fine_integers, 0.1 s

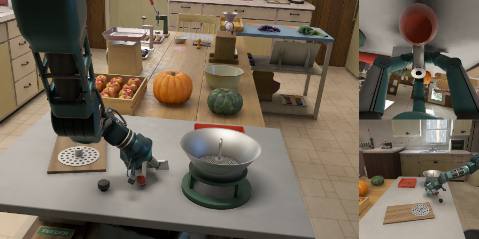R 513 276 841, 63 28 -73, -23 96 17, 15, tips 0 -16 152, 13 8 152, -14 8 152. Base. Camera -171 -489 1430, 67 63 -40, 70 -72 5
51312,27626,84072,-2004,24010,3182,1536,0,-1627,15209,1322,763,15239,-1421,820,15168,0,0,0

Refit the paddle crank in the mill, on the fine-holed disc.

51315,27635,84763,-2003,24001,3185,15,0,205,14201,-993,-545,13632,696,-389,13758,2,0,5
